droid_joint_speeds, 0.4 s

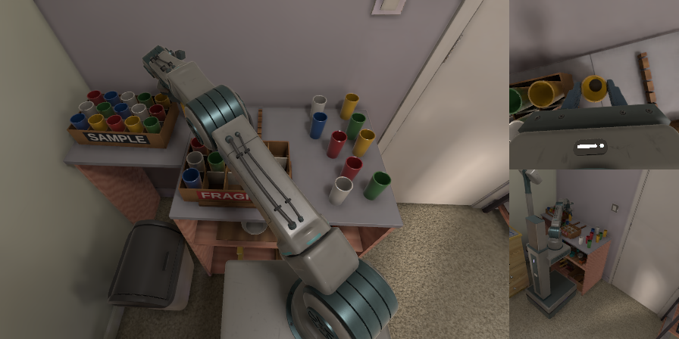R joints -39 65 -8 42 -12 57 53, 724 394 93, 40 -8 -91, -20 -98 -1, 48. Torso joints 483. Base. Head 0 54. Camera -4 150 685, 58 0 -81, 0 -100 0

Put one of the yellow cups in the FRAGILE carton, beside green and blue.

[0.00, -0.04, 0.00, -0.03, 0.00, 0.07, -0.02, 0.62, 0.000, 0.000, 0.000, 0.000, 0.00, 0.00]
